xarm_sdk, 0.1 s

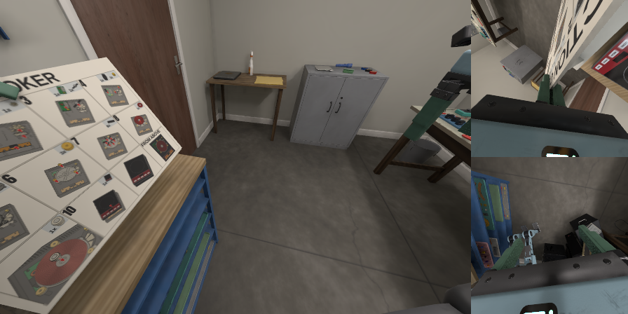R 402 -420 1155, 0 0 -100, 0 -100 0, 110. L 505 320 1220, 44 -57 -69, 30 82 -49, 3. Base. Camera 204 -11 1304, 75 -10 -65, -13 -99 0
right.set_servo_cartesian([402.1, -420.3, 1154.8, -180.0, -0.1, 0.0])
right.set_gripper_position(850)
left.set_servo_cartesian([505.5, 319.9, 1219.7, -144.8, 32.1, -179.8])
left.set_gripper_position(22)
base.move(0.0, 0.0, 0.0)

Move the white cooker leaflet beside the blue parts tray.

right.set_servo_cartesian([402.0, -420.1, 1154.8, -180.0, 0.0, 0.0])
left.set_servo_cartesian([505.4, 320.5, 1220.5, -144.3, 32.0, -179.5])
left.set_gripper_position(1)
base.move(-1.5, 1.5, 2.5)
